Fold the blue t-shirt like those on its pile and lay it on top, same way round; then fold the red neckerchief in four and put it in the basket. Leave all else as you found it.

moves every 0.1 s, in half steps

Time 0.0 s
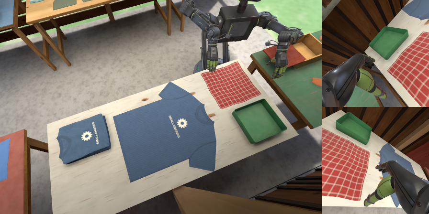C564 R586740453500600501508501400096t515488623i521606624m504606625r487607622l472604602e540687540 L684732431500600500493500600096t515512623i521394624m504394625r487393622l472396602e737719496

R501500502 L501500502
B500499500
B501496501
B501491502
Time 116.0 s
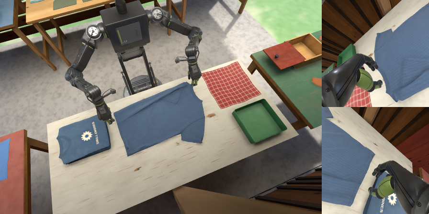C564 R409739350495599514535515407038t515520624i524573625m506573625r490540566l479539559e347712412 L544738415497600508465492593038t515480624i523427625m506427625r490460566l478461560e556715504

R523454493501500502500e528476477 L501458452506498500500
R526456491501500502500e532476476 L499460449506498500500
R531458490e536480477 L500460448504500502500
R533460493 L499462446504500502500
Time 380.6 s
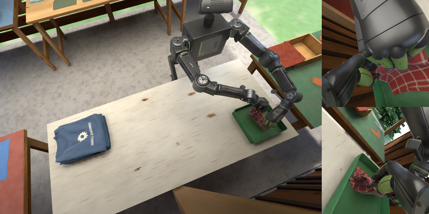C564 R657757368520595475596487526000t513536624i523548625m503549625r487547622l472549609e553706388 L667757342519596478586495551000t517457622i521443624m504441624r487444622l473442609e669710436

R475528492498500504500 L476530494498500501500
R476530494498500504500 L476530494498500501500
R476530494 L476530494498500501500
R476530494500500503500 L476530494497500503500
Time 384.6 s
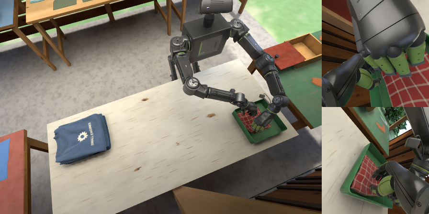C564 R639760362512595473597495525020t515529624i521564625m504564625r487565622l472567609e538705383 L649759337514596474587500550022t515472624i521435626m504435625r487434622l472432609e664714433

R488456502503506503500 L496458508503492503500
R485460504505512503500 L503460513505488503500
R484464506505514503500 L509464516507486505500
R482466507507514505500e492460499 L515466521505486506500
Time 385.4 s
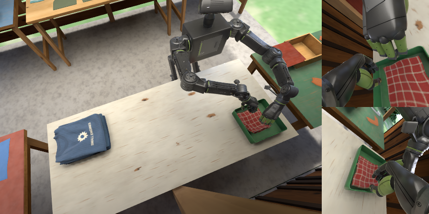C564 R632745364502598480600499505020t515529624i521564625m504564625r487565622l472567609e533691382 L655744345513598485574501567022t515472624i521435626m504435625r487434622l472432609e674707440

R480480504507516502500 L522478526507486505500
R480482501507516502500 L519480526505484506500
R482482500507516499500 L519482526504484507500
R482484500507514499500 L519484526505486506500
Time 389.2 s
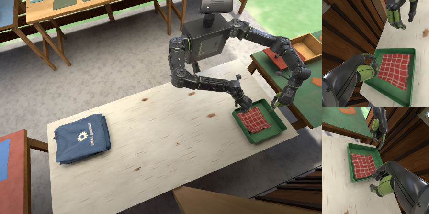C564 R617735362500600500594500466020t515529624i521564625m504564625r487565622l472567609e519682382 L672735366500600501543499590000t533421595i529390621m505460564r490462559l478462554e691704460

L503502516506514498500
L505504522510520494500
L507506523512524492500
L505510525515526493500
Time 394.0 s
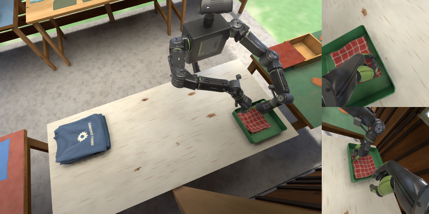C564 R617735362500600500594500466020t515529624i521564625m504564625r487565622l472567609e519682382 L671773379530588537585458532000t533422594i529391621m505460564r490462559l478462554e673714440

hold
hold
L498504504
L501504507
L502504509
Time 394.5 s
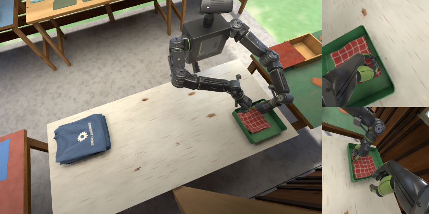C564 R617735362500600500594500466020t515529624i521564625m504564625r487565622l472567609e519682382 L671773380530588537585458532000t533422594i528389621m505460564r490462559l478462554e674714440

L503502510
L505502509
L506502508i501501500
L505502506
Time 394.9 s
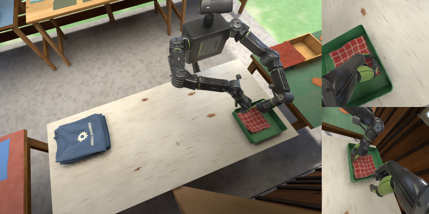C564 R617735362500600500594500466020t515529624i521564625m504564625r487565622l472567609e519682382 L672773381530588537585458532000t533422594i528388620m505460564r490462559l478462554e675714442

L507502505i501502501
L507502505i500502501
L507500505
L507502505i499503501
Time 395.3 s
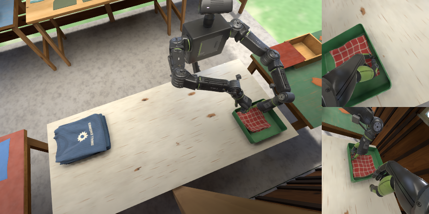C564 R617735362500600500594500466020t515529624i521564625m504564625r487565622l472567609e519682382 L673773382530588537585458532000t533422594i529389621m505460564r490462559l478462554e676714442

hold
hold
hold
R507504502497494500500t500505500i500495500m500496500r500494500l500495500
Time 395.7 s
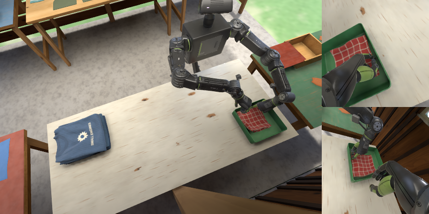C564 R617735362500600500594500466020t515529624i521564625m504564625r487565622l472567609e519682382 L674773382530588537585458532000t533422594i529390621m505460564r490462559l478462554e676714442

R515508503496488498500
R528516505492482496500t500505500i500495500m500496500r500494500l500495500
R535522504489478496500t500505500i500496500m500496500r500496500l500496500
R536526506489474496500t500502499i500498499m500499500
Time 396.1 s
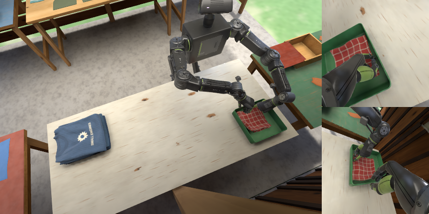C564 R624739362502600493598497480008t515535624i521558626m504559625r487558622l472561609e523686382 L674773382530588537585458532000t533422594i529390621m505460564r490462559l478462554e676714442

R536530506488472495500t501508497i499495498m500498499
R536534506488472495500t500503499i500498499m500499500
R534536506489474496500t501508498i500496499m500498499
R532540504492478496500t501512496i500494498m500497499
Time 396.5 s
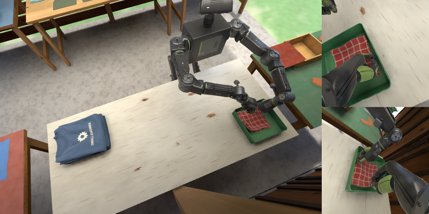C564 R632746363507599486600493501000t516542622i521554624m504557624r487557622l472559609e530693381 L674773382530588537585458532000t533422594i529390621m505460564r490462559l478462554e676714442

R534544503495482497500t501513495i499493498m500497499e529536504
R532548504496484495500t501507498i499496499e532534504
R527550504496486495500t500494502i500503501m500502501
R518556503497486497500t500496502i500501500m500502501 Li499500500
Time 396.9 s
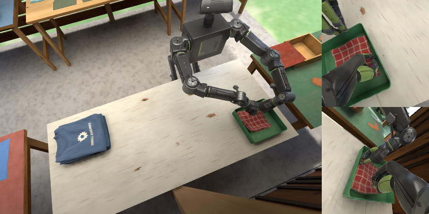C564 R639757364512598485599490514000t515543622i521555625m504556624r487557622l472559609e536701382 L674773382530588537585458532000t533422594i529391622m505460564r490462559l478462554e676714442

R511552501497488497500t500493503i500502501
R504554502t500496502m500500501
R501554502t500497501
R500554503 Li500499500
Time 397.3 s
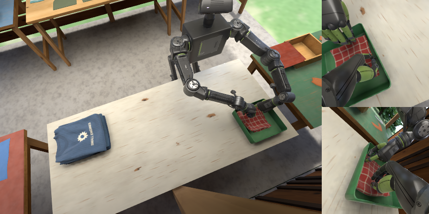C564 R640768364513598485598490518004t515538625i521557626m504556625r487557622l472559609e539710384 L674773382530588537585458532000t533422594i529391622m505460564r490462559l478462554e676714442

R498550501
R498540501e507518505
R498528501
R500514503
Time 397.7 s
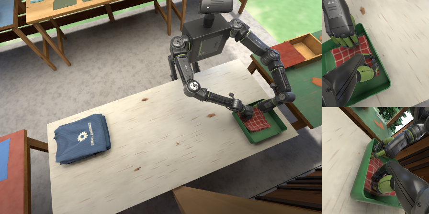C564 R640776364513598485598489518004t515537625i521557626m504556625r487557622l472559609e540715385 L674773382530588537585458532000t533422594i529391622m505460564r490462559l478462554e676714442

hold
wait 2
R497504500 Li499499499
R499510498
R499514498
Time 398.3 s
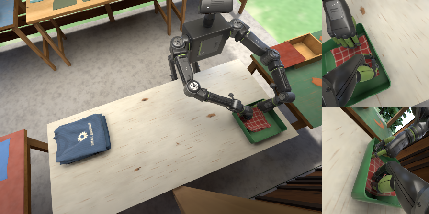C564 R640777364513598485598490518004t515537625i521557626m504556625r487557622l472559609e540716385 L674773382530588537585458532000t533422594i529390621m505460564r490462559l478462554e676714442

R500512500
R498510501
R498508501
Ri501500500
Li500500501
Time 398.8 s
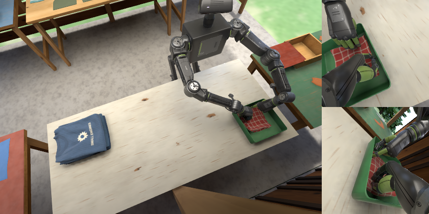C564 R641778363514598484598489518004t515538624i521556626m504556625r487557622l472559609e541717385 L674773382530588537585458532000t533422594i528390621m505460564r490462559l478462554e676714442

hold
Rt501499500 Li500499500
R497506503 L498502501
Li500498499
hold
Rt501498501
Ri499500500
hold
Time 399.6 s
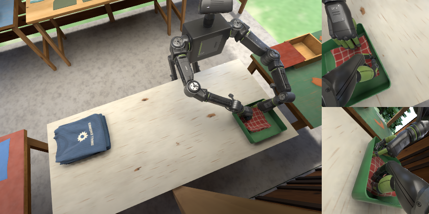C564 R641778363514598484598489518004t515538624i521556625m504556625r487557622l472559609e541717385 L674773382530588537585458532000t533422594i529390622m505460564r490462559l478462554e676714442

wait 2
Ri500500499 Li501498499
L503502503
L505502503
L507502505
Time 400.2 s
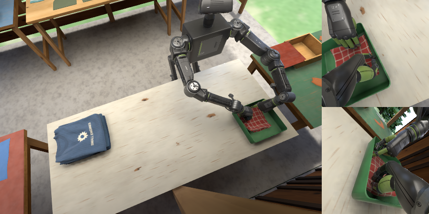C564 R641778363514598484598489518004t515538624i521556625m504556625r487557622l472559609e541717385 L674773382530588537585458532000t533422594i530388620m505460564r490462559l478462554e676714442

Ri500500501 L507500505
Rt502498500 L507500505i499502501
L507502505
L507502505i499502501
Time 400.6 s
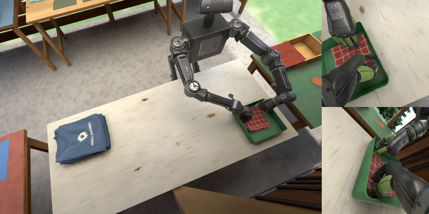C564 R641778363514598484598489518004t515537624i521556626m504556625r487557622l472559609e541717385 L676773383530588537585458532000t533422594i529388621m505460564r490462559l478462554e676714443

Ri501500500 L507504505i499503501
R498508501t501498501 L508504506
L508502506
L507502505
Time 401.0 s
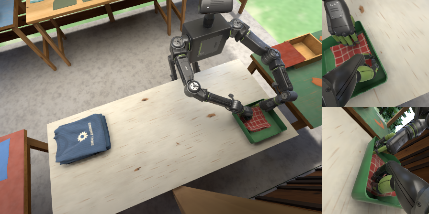C564 R641778363514598484598489518004t515537624i521556625m504556625r487557622l472559609e541717385 L678773384530588537585458532000t533422594i529390621m505460564r490462559l478462554e677714444

R497508503 L505502503i499502501
hold
L503502503
Li499503501
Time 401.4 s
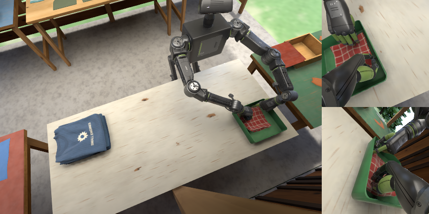C564 R641778363514598484598489518004t515537624i521556625m504556625r487557622l472559609e541717385 L679773384530588537585458532000t533422594i529390621m505460564r490462559l478462554e677714444

R497506503
Ri499500500
L501502502
L505502503
L507502505
L507502505i500501500
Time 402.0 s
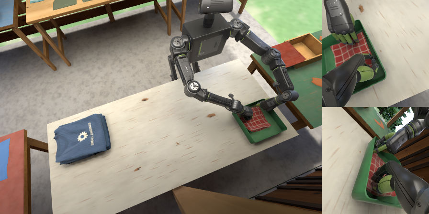C564 R641778363514598484598489518004t515537624i520556625m504556625r487557622l472559609e541717385 L680773384530588537585458532000t533422594i528391622m505460564r490462559l478462554e678714444

L507502505
R496508501 L507500505
L507500505
Ri501501500 L505500503
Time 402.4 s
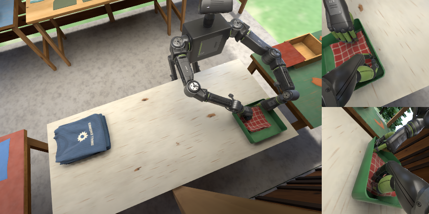C564 R641778363514598484598489518004t515538624i520556625m504556625r487557622l472559609e541717385 L681773385530588537585458532000t533422594i529391621m505460564r490462559l478462554e678714445

L507502502i500499500
Rt502497501 L507502502
L507504505
L507504505
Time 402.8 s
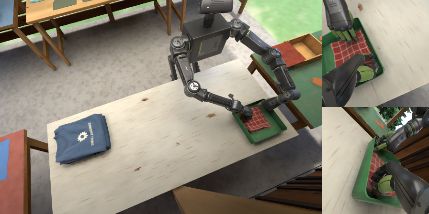C564 R641778363514598484598489518004t515538624i521557625m504556625r487557622l472559609e541717385 L683773386530588537585458532000t533422594i529389621m505460564r490462559l478462554e678714445

L504504505
Rt501497501i500499500
Li499502501
hold
hold
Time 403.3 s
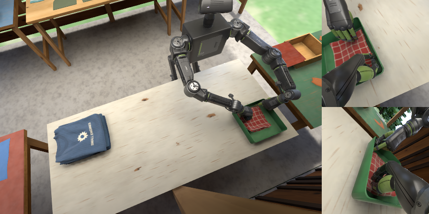C564 R641778363514598484598489518004t515538624i521556625m504556625r487557622l472559609e541717385 L683773386530588537585458532000t533422594i529389621m505460564r490462559l478462554e679714445

Rt501496501 L501496502i499503501
Ri499500500 L501484502
L500470500i500501500
R497506503 L498462501i501499500
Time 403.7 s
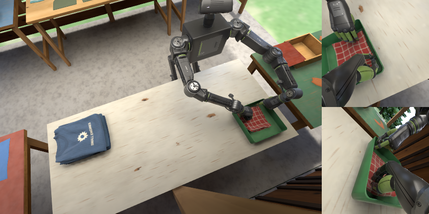C564 R641778363514598484598489518004t515537624i521556625m504556625r487557622l472559609e541717385 L684769386530588537585458532000t533422594i528392622m505460564r490462559l478462554e679712445

L499460498
R497508503 L502460493
L502460490
Ri501500500 L503460485
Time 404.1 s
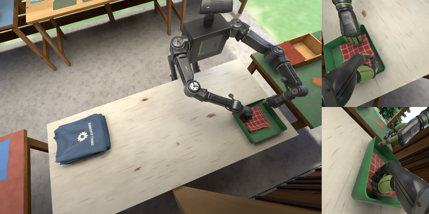C564 R641778363514598484598489518004t515537624i520556625m504556625r487557622l472559609e541717385 L685760384530588537585458532000t533422594i529390622m505460564r490462559l478462554e679708444

L503466485
L503474485
L502484490
Rt501497501
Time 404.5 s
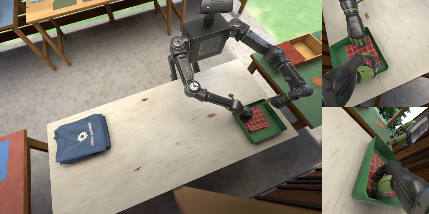C564 R641778363514598484598489518004t515537624i521556625m504556625r487557622l472559609e541717385 L685755381530588537585458532000t533422594i529390622m505460564r490462559l478462554e674704439

L498500501
hold
Ri499501500
hold
hold
L498502501
Ri501500500
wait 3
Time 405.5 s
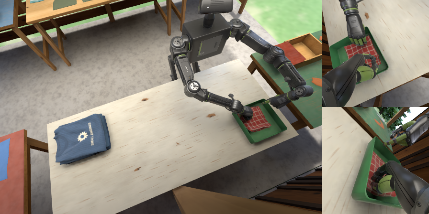C564 R641778363514598484598489518005t515537625i521556625m504556625r487557622l472559609e541717385 L685755381530588537585457532000t533422594i529390622m505460564r490462559l478462554e674704439

L491510502
L483520504
L478530505
L478532505
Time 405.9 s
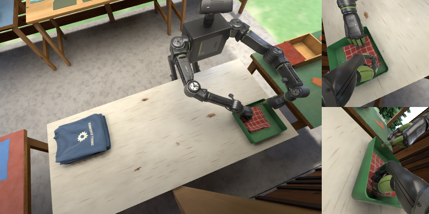C564 R641778363514598484598489518005t515537625i521556625m504556625r487557622l472559609e541717385 L682759382530588537585457532000t533422594i529390622m505460564r490462559l478462554e676707441

Rt502498500 L481536506
L484536506
L487538506
L491538505e501510502
